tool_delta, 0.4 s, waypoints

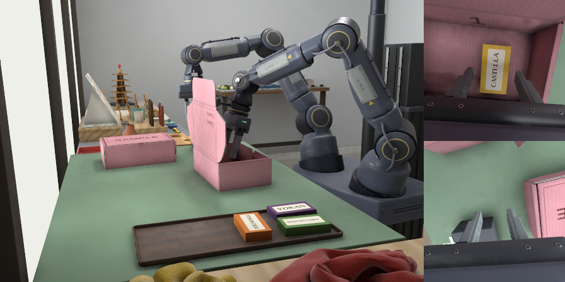R -63 227 1463, 3 100 -8, -98 2 -18, 40. L 46 306 1259, -26 96 -9, -35 0 94, 68. Base. Camera 377, 0 21 98, 100 2 0

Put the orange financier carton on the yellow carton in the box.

R500500500500500500500 L518455437502496487500
